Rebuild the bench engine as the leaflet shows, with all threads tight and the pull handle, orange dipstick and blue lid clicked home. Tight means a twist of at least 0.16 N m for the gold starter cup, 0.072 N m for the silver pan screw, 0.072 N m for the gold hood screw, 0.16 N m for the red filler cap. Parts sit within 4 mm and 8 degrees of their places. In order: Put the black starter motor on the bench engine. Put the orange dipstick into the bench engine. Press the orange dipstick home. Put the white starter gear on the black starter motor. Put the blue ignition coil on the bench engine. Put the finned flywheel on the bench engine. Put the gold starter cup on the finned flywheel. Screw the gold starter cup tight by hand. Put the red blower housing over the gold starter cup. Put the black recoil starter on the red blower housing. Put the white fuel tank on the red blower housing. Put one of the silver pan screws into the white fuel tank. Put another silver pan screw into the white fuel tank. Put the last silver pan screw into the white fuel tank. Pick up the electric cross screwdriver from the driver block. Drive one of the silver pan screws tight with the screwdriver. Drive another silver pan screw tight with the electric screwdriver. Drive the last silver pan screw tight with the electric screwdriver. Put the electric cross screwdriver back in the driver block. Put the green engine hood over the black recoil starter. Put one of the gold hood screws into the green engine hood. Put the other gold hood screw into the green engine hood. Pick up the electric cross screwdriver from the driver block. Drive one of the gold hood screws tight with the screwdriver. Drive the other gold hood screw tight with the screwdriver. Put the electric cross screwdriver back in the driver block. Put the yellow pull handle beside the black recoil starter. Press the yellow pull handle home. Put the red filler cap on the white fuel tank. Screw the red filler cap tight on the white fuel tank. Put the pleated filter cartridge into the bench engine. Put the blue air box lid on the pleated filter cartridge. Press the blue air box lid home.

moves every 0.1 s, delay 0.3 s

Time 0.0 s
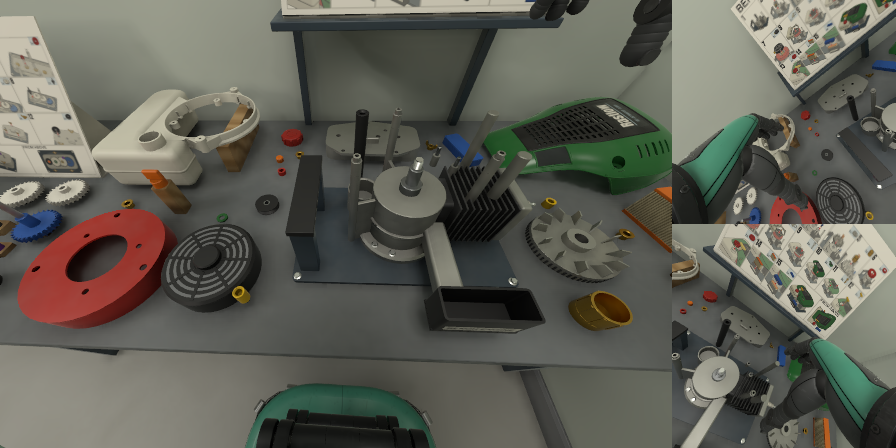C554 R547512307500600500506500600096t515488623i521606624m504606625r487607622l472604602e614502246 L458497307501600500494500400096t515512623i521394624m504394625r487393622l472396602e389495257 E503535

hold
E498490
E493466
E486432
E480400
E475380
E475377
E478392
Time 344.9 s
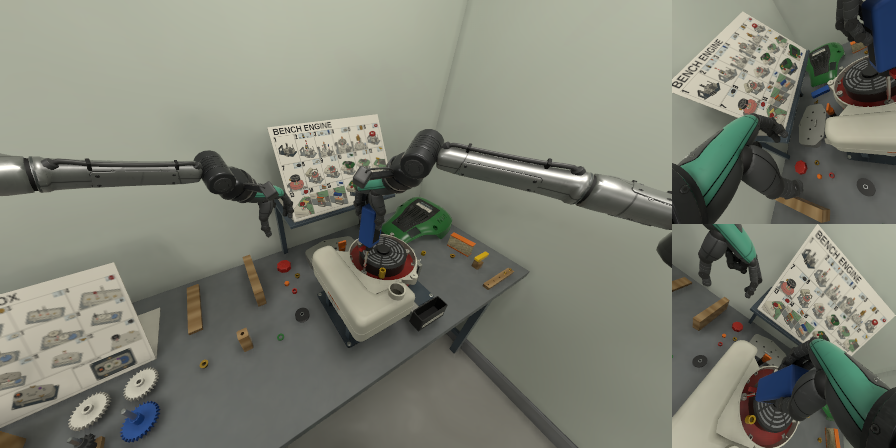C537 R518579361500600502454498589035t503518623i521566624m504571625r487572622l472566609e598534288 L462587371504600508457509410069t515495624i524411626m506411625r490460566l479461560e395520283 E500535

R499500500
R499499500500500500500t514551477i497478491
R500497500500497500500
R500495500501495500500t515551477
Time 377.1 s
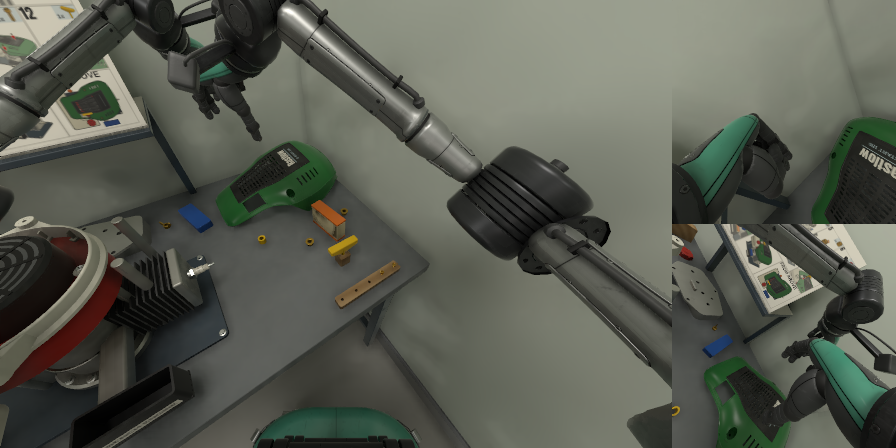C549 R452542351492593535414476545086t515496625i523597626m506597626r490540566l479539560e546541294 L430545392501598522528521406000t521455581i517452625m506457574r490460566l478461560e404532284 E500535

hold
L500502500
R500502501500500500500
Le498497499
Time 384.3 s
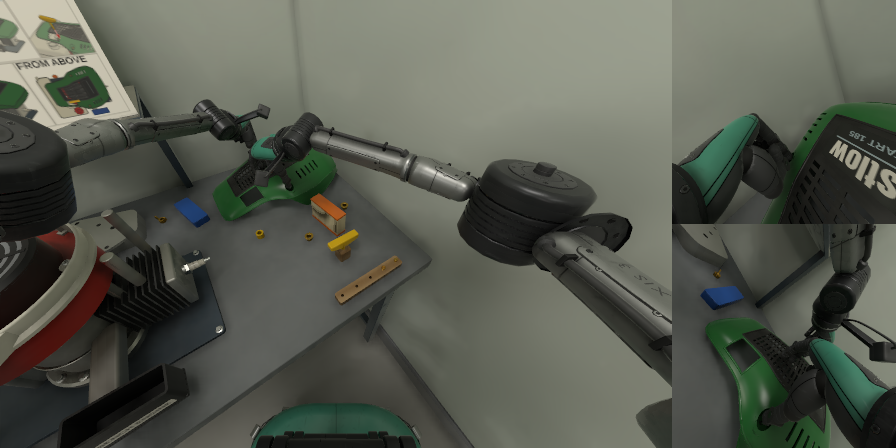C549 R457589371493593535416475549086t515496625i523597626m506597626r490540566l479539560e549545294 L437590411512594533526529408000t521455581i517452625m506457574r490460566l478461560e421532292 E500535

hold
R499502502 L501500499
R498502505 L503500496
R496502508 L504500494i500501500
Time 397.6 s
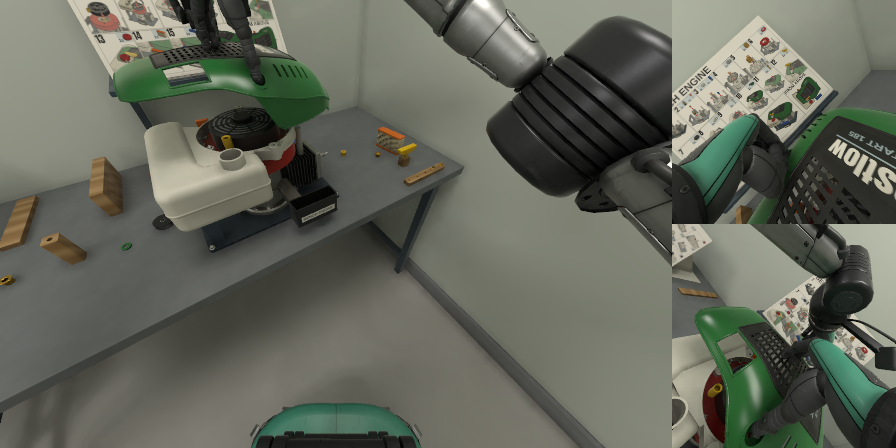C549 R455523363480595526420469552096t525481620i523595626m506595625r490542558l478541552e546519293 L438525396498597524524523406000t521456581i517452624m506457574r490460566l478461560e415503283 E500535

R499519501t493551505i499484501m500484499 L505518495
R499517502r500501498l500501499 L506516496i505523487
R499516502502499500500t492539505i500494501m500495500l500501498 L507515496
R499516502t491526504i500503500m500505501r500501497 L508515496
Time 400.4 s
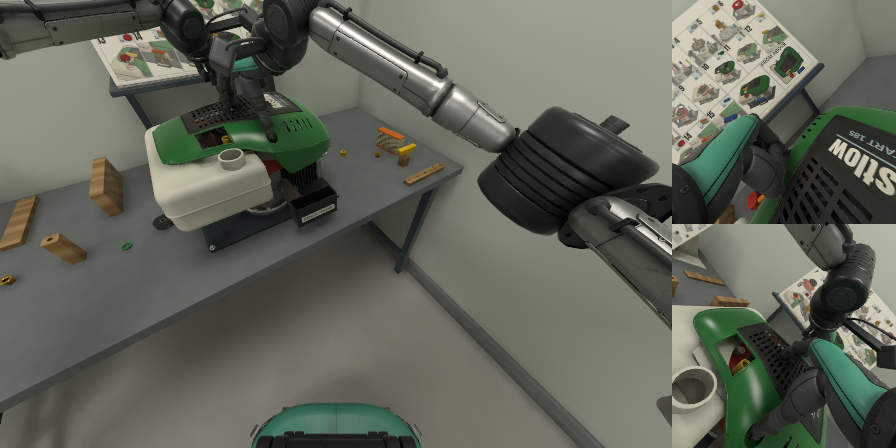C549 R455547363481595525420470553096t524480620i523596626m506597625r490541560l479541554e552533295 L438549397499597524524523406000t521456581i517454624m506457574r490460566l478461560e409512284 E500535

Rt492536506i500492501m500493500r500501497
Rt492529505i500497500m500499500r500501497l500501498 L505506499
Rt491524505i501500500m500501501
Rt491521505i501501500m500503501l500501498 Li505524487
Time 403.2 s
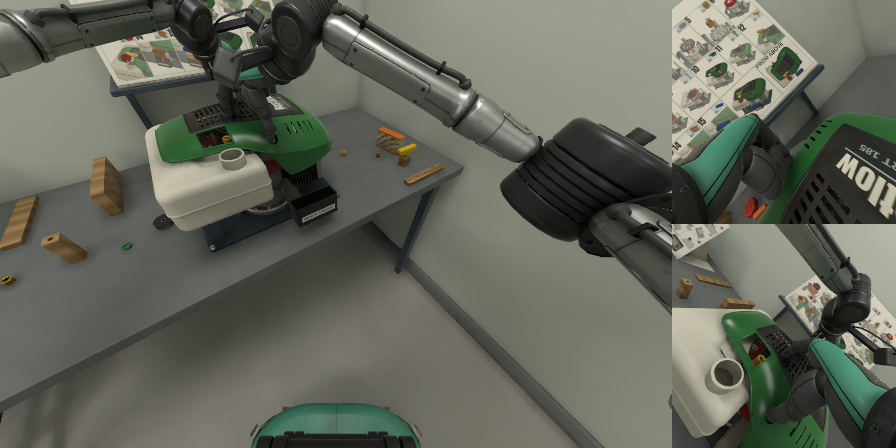C549 R458547355481595525420470552080t512502625i524597625m506597625r490540565l479539559e559536295 L439550402499597523523522405000t521457581i519463620m506457574r490460566l478461560e415515288 E500535

Rt499503500
Li499493503
hold
Li499496501
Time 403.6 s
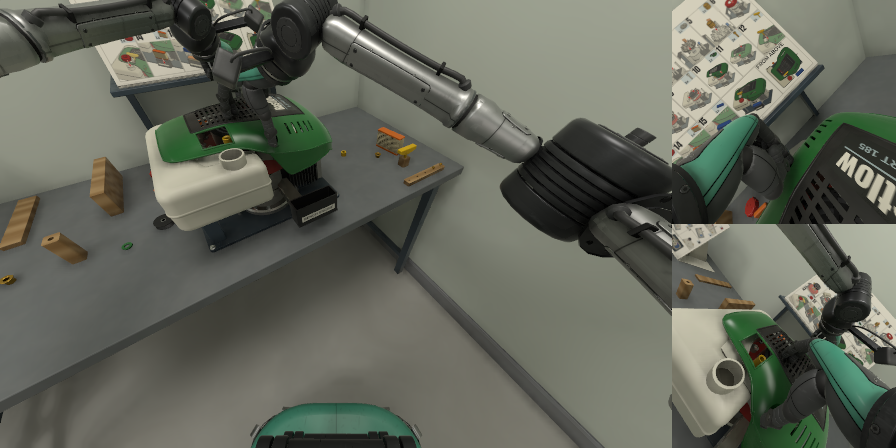C549 R458547355481595525420470552090t517493624i524597625m506598625r490540566l478539560e559536295 L439550402499597523523523405000t521456581i518456623m506457574r490460566l478461560e415515288 E500535

Li499497501
R500497499 L500498500i499498501
R500494500 L500495500i500501500
R500489500 L500494498
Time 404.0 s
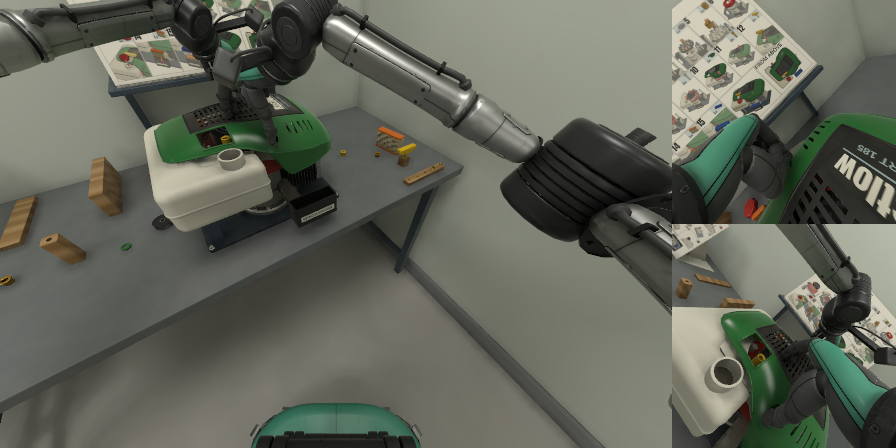C549 R458548355481595525420470552088t516495624i524597625m506598625r490540566l478539560e559536295 L439550402499597523523522405000t521456580i517453624m506457574r490460566l478461560e415515287 E500535

R500485499 L499496495
R499483499 L499499493
R499482499 L499500492
R500482500 L499502494
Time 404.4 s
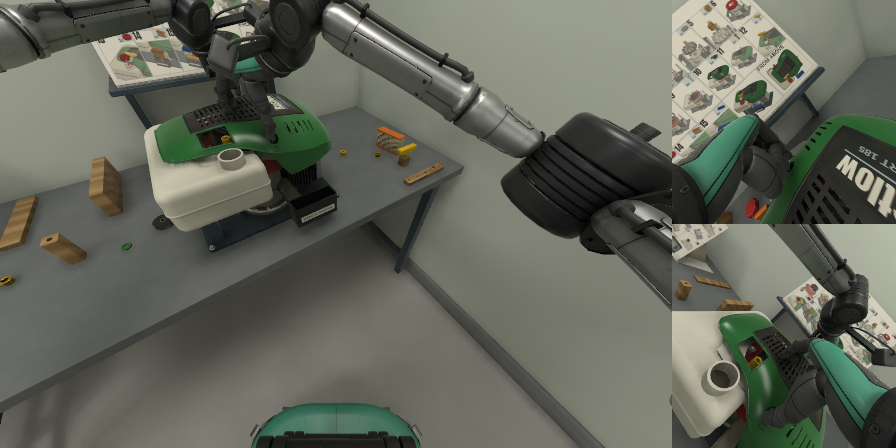C549 R458544355481595525420470552088t516495624i524597625m506598625r490540566l478539560e559535295 L439548402499597523523522405000t521456580i517452625m506457574r490460566l478461560e415514287 E500535

R501484500 L500505497
R501489500 L501507500
R500495500 L500508500
L500506500
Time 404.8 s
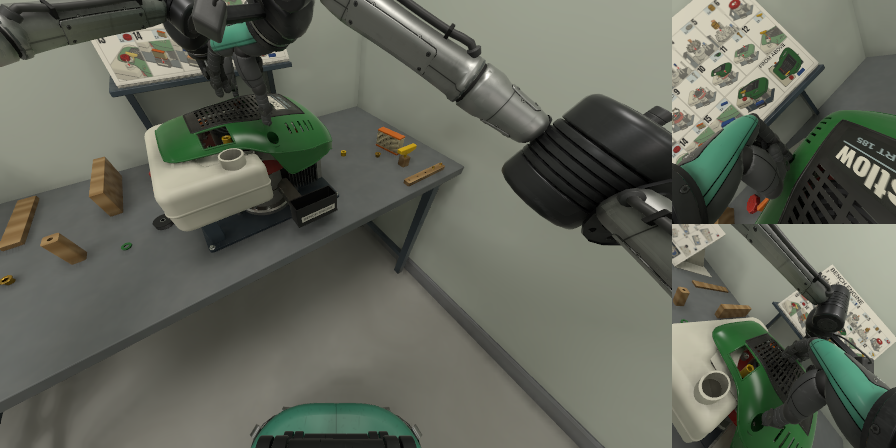C549 R458537355481595525420470552088t516495624i524597625m506598625r490540566l478539560e557531295 L438549399499597523523523405000t521456580i517452625m506457574r490460566l478461560e412514286 E500535

hold
hold
hold
hold
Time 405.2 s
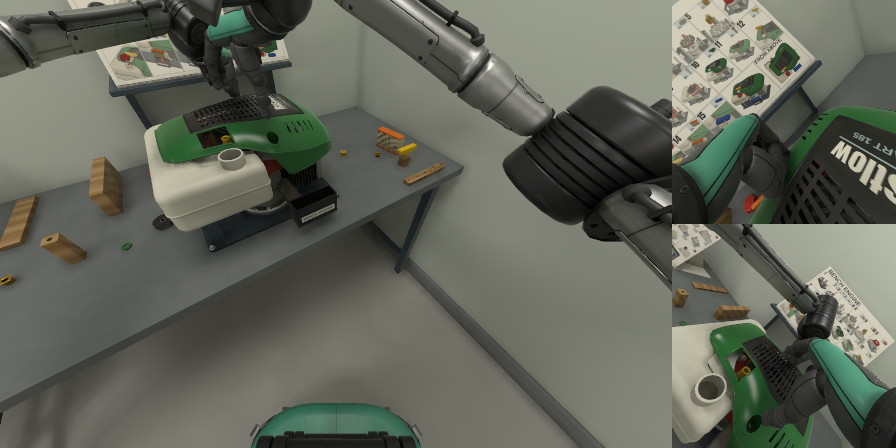C549 R458535355481595525420470552088t516495624i524597625m506598625r490540566l478539560e556530295 L439552399499597523523522405000t521456580i517452625m506457574r490460566l478461560e411515286 E500535

hold
Lt500501500
R499500500 L499500500
hold
L499501499
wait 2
L500500500t499501500
L499495501
L499489501
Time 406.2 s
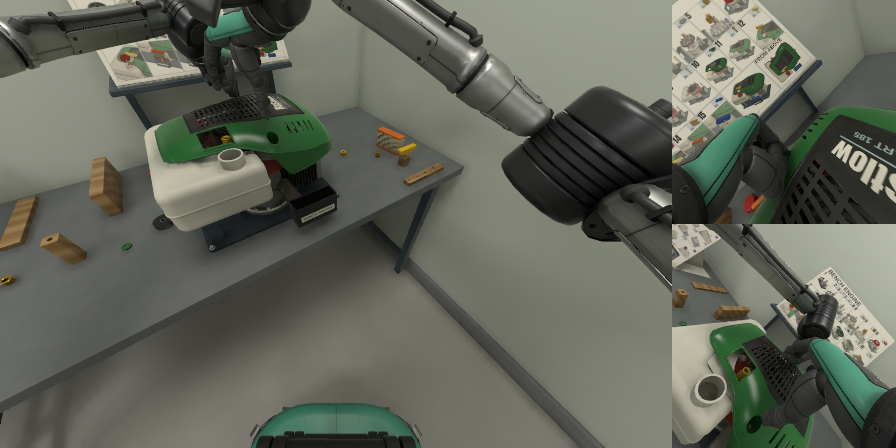C549 R458535355481595525420470552088t516495624i524597625m506598625r490540566l478539560e556530295 L438552399499597523523522405000t521456580i517452625m506457574r490460566l478461560e411515286 E500535

L499481502499500499500
L499477502497500498500t501499500
L497470504496500497500
L496465505494500497500
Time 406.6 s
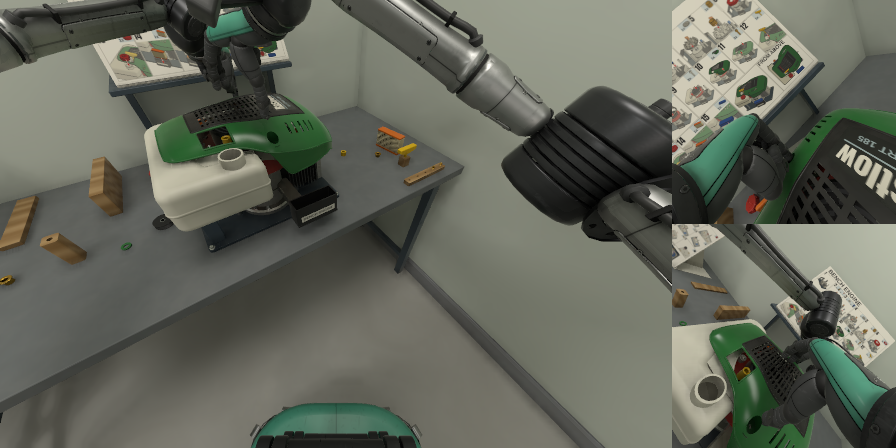C549 R458535355481595525420470552088t516495624i524597625m506598625r490540566l478539560e556530295 L438549400499597522523522405000t520457580i517452625m506457574r490460566l478461560e412514286 E500535

L497468505494500497500
L499474504495500497500
L498481503497499498500
L499490500e542499505
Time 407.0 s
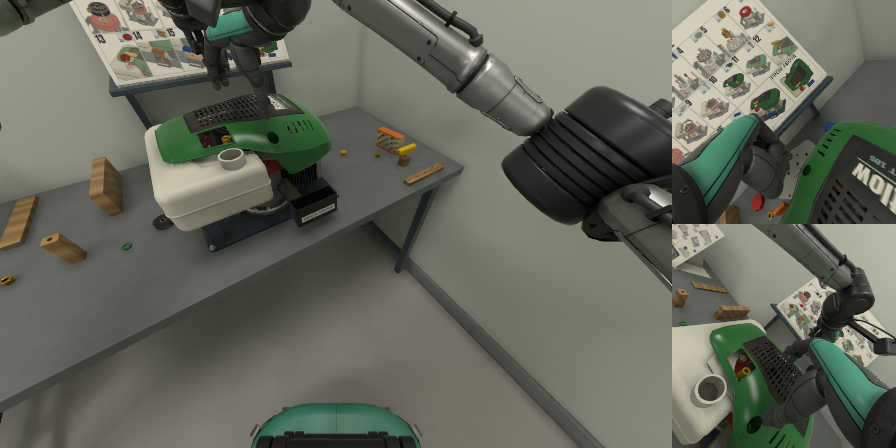C549 R458535355481595525420470552088t516495624i524597625m506598625r490540566l478539560e556530295 L437536401504599515523514404000t521456580i517452625m506457574r490460566l478461560e420512288 E500535

Le520501502
L498500500500500500500
hold
hold
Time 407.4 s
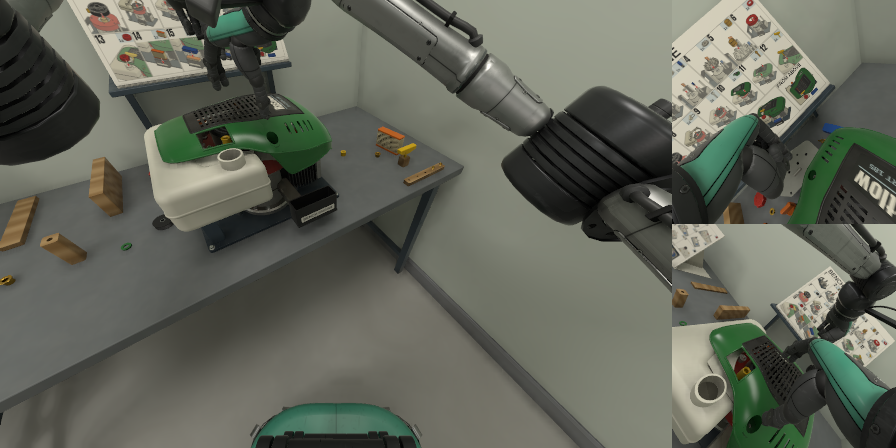C549 R458535355481595525420470552088t516495624i524597625m506598625r490540566l478539560e556530295 L437530402506599511524509403000t521456580i517452625m506457574r490460566l478461560e439510292 E500535

L500501500501500501500e483500499
L501507498501500503500e460498495
L501512496502500504500e457498493
R499503501499500501500 L501517494502500505500e466500494
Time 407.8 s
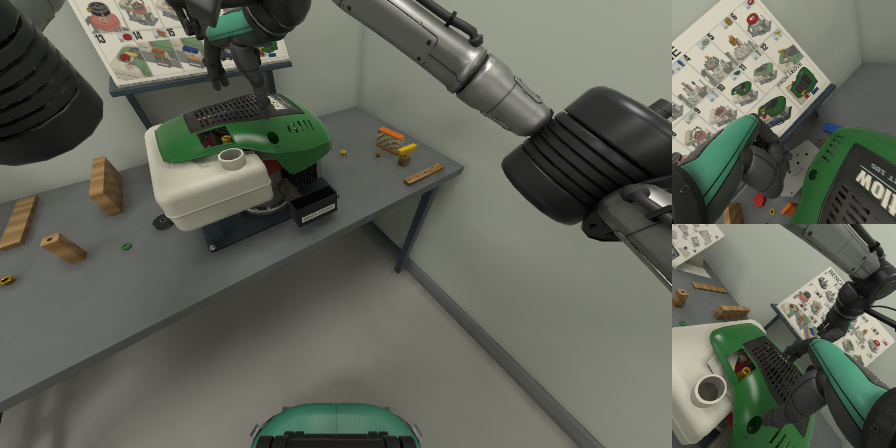C549 R458535355481595525420470552088t516495624i524597625m506598625r490540566l478539560e556530295 L437530402506599511524510403000t521456580i517452625m506457574r490460566l478461560e440510292 E500535

R500508505498500504500 L504519494503500507500e473503494
R502513508497500506500 L506524493503500509500e476505493
R502512509497500507500 L505524494503501508500e481503494
R501513507498500506500 L503520495502501505500
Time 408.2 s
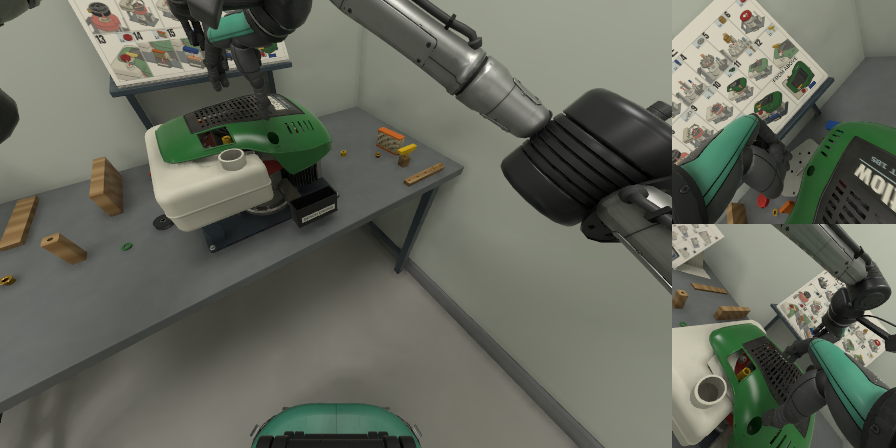C549 R458536355480595524420470552088t516495624i524597625m506598625r490540566l478539560e556530295 L437536401499599514523514404000t521456580i517452625m506457574r490460566l478461560e425510289 E500535

R500511504 L501515497501500502500
R500511502500499502500 L501512499
R500510501 L501511500
R501510500499500500500 L500509500
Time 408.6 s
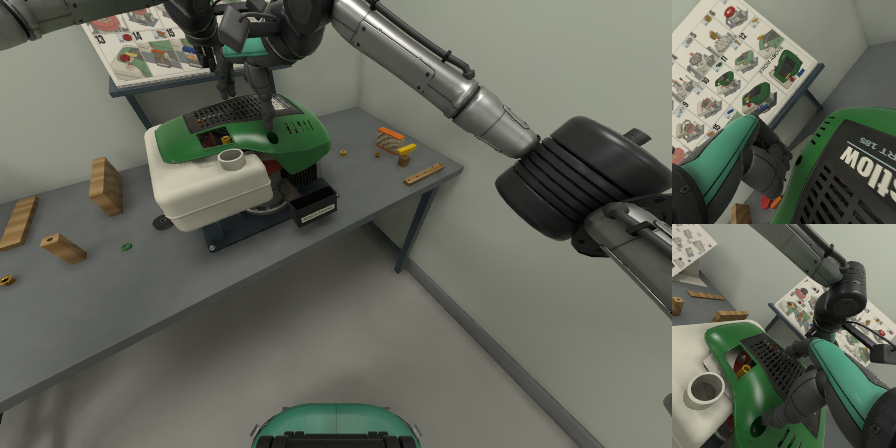C549 R458542358472594521423465554088t516495624i524597625m506598625r490540566l478539560e558536295 L438545398490598518521520404000t521456580i517452625m506457574r490460566l478461560e416512287 E500535

R500509499 L500508499
R499507499 L499506499
R499503499 L499503499
R499501499
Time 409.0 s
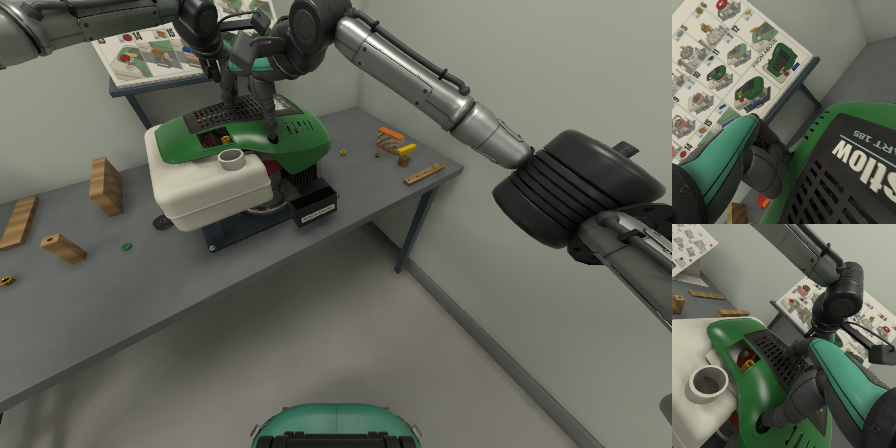C549 R458546359471593520423464553088t516495624i524597625m506598625r490540566l478539560e558539294 L438549399490598518521520404000t521456580i517452625m506457574r490460566l478461560e415513287 E500535

R499500499t499501501 L500499499
L499499499
hold
hold
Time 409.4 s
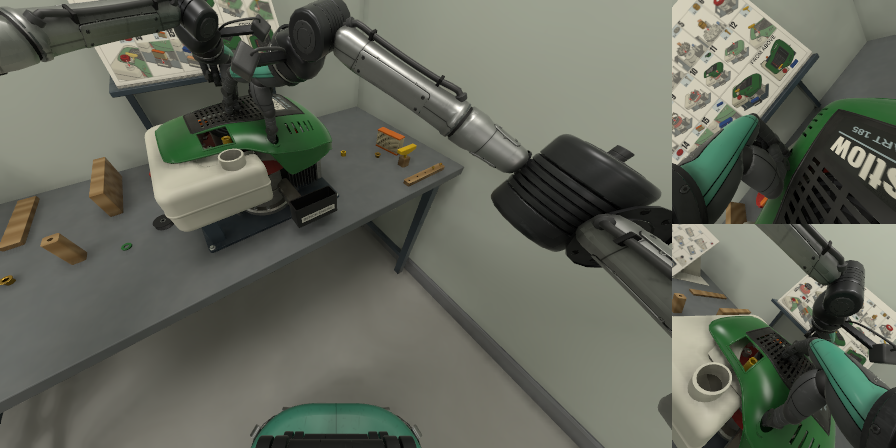C549 R458548359471594520423465553088t515495624i524597625m506598625r490540566l478539560e558540294 L438551398490598518521520404000t521456580i517452625m506457574r490460566l478461560e414514287 E500535

Rt501502500
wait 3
R499500499
L500500499
hold
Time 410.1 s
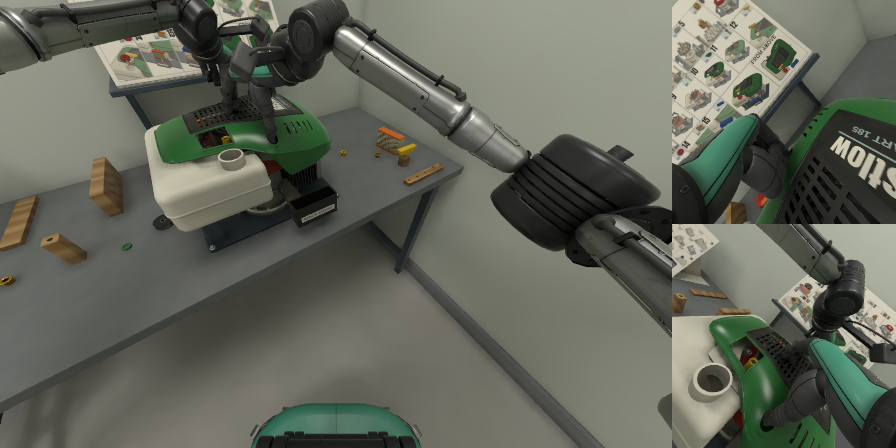C549 R457548359471594520423465553087t515496624i524597625m506598625r490540566l478539560e558540294 L437551398490598518521520404000t521456580i517452625m506457574r490460566l478461560e414514287 E500535

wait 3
R500499500
R501499500 L501499500
R501497501 L501497501
R501494501 L501494501
R500490500 L500491500
R500487499 L500487499
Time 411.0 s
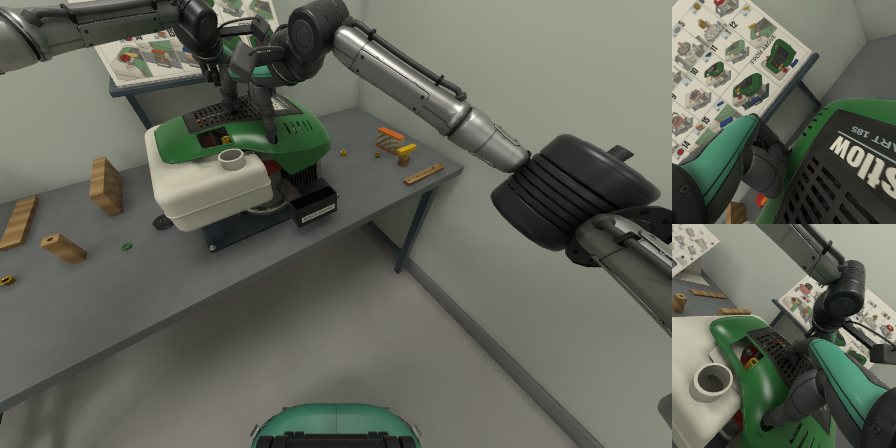C549 R458548358471594520423465553087t515496624i524597625m506598625r490540566l478539560e558540294 L438551398490598518521520404000t521456580i517452625m506457574r490460566l478461560e414514287 E500535

R501484497 L500483499
R503481496e504488500 L500480500
R504478495t500499500 L500478500
R504479495 L500479499
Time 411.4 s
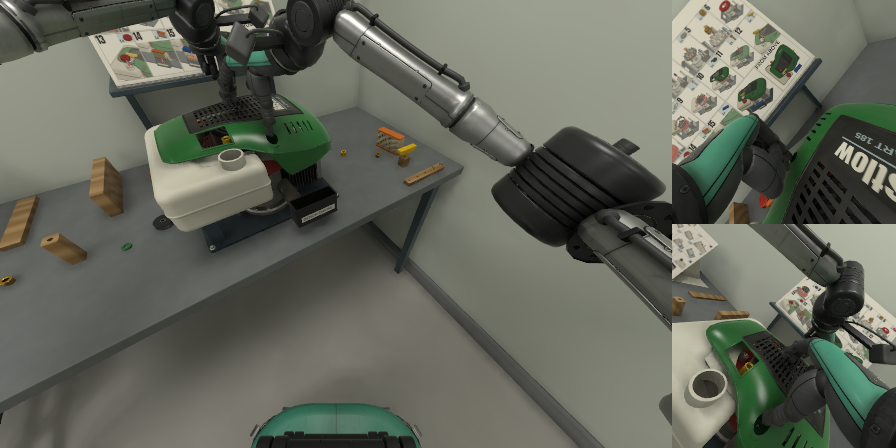C549 R458543359471593520423464553086t515496624i524597625m506598625r490540566l478539560e558538295 L438547398490598518521520404000t521456580i517452625m506457574r490460566l478461560e415513287 E500535

R502487496 L500487499
hold
hold
hold
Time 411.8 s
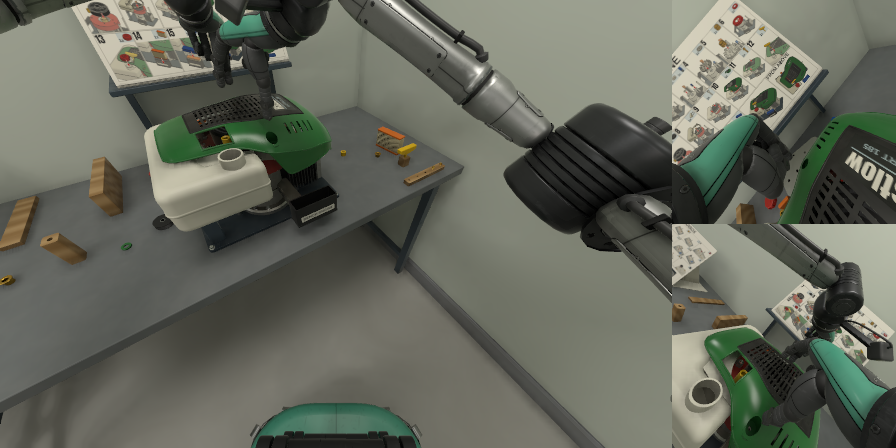C549 R459535357471593520423464553087t515496624i524597625m506598625r490540566l478539560e558533295 L438538398490598518521520404000t521456580i517452625m506457574r490460566l478461560e417510287 E500535

L500499500
hold
hold
hold
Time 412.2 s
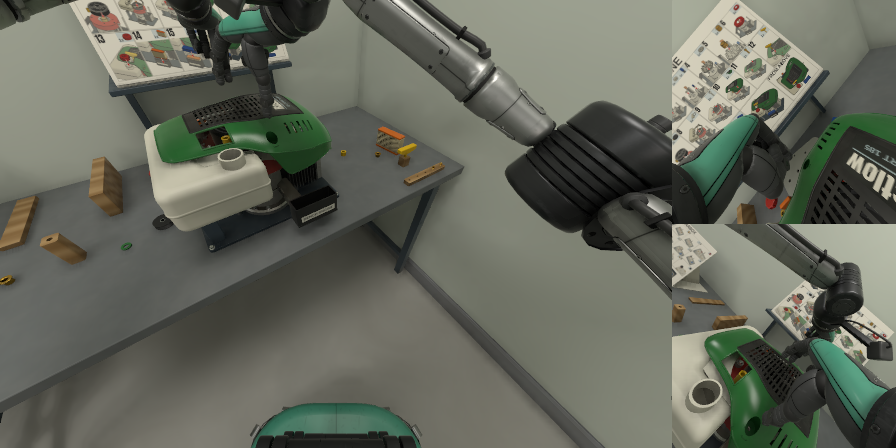C549 R459535356471594520423465553087t515496624i524597625m506598625r490540566l478539560e559532295 L438538398490598518521520404000t521456580i517452625m506457574r490460566l478461560e417510287 E500535

hold
Rt500499500i499502500m500494500
Rt500497500i496504500m499476493
Rt500494499i493506499m499455474
Rt500494499i493506499m500456458
Rt500495499m501471459
hold
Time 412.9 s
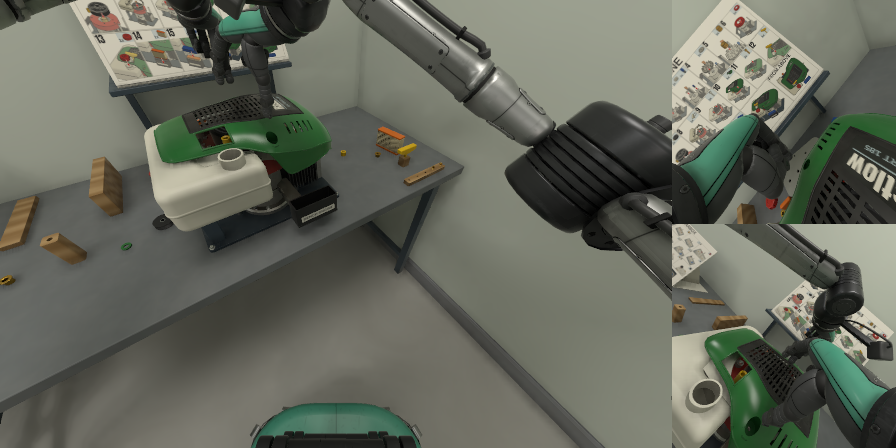C549 R459535356471594520423465553087t515495624i523599625m506595625r490540566l478539560e559532295 L438538398490598518521520404000t521456580i517452625m506457574r490460566l478461560e417510287 E500535

Rm501497490
Rm500499496
Rm500500498 B500499501
B504493510
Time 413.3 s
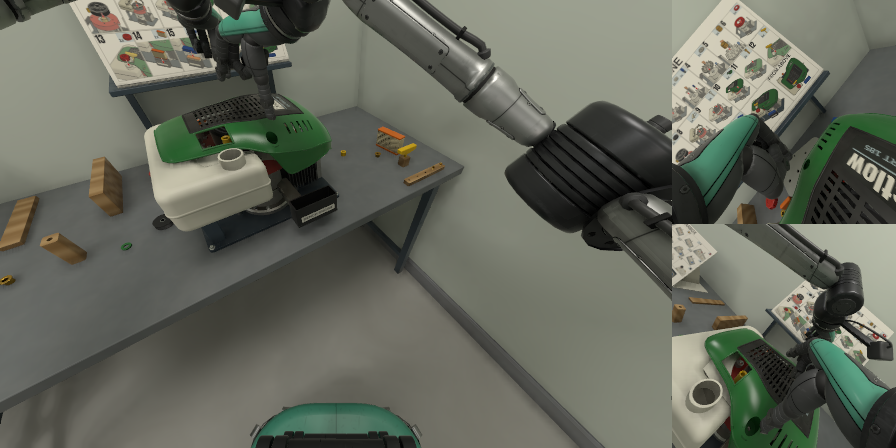C549 R459535356471594520423465553071t515488623i516604624m506544578r490540566l478539560e559532295 L438538398490598518521520404000t521456580i517452625m506457574r490460566l478461560e417510287 E500535

R500499500 B512482525
B520469543
B526459556
B530454564
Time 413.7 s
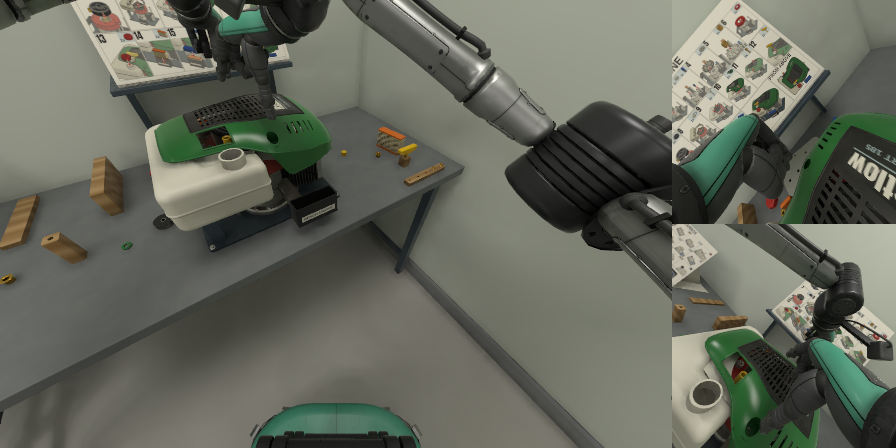C549 R459535357471594520423465553071t515487623i516604624m506544574r490540566l478539560e559533295 L438538398490598518521520404000t521456580i517452625m506457574r490460566l478461560e418510287 E500535

B532453565
B530456561
B524463552
B516474537
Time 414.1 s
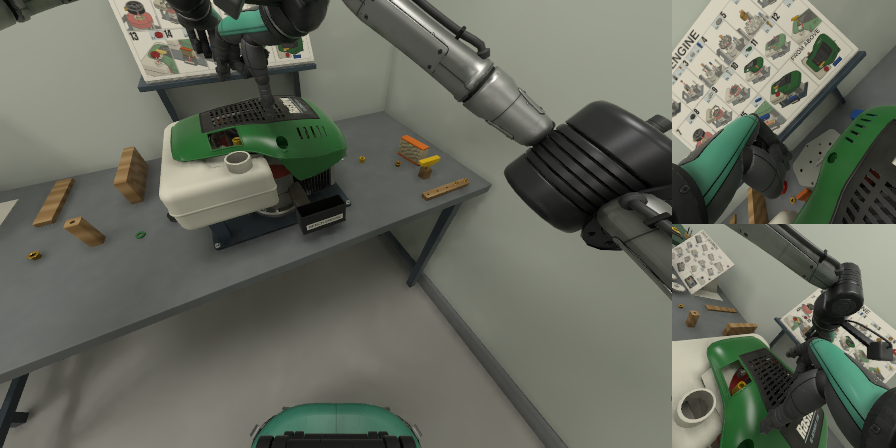C549 R459535357471594520423465553071t515487623i516604624m506544574r490540566l478539560e559532298 L438538398490598518521520404000t521456580i517452625m506457574r490460566l478461560e418510287 E500535

B508487519
hold
hold
hold
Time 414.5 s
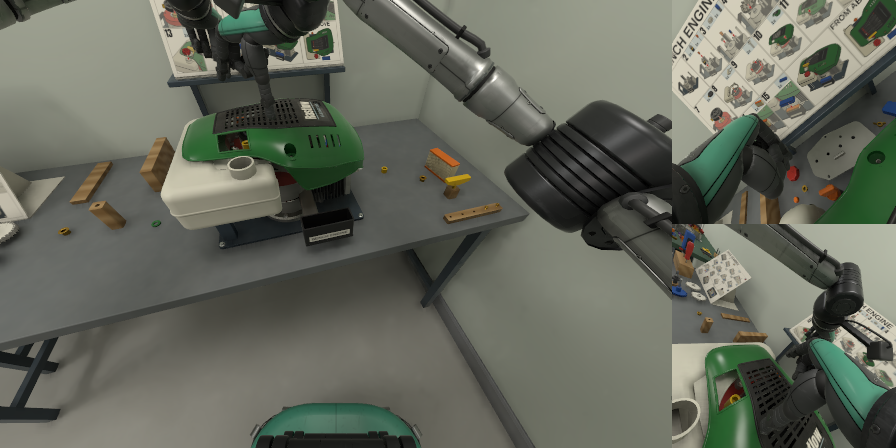C549 R459535356471594520423465553071t515487623i516604624m506544574r490540566l478539560e558532294 L438538398490598518521520404000t521456580i517452625m506457574r490460566l478461560e417510286 E500536

hold
hold
hold
hold
